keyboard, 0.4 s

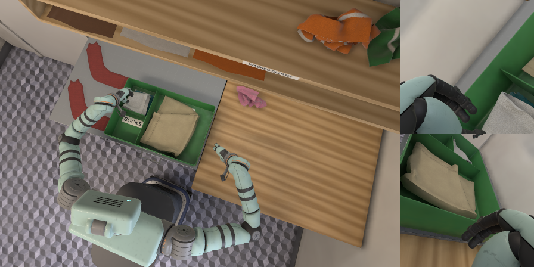R 93 1136 134, -1 100 0, -56 0 83, 48, tips 13 9 104, 18 69 105, 3 70 105. L -366 1133 425, 3 100 6, -41 7 -91, 21, tips 13 -23 105, 18 -57 105, 3 -56 105. Base. Camera 2073, 0 98 21, 100 0 0

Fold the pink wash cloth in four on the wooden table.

R> x1 L> r11 i1 l1 x1
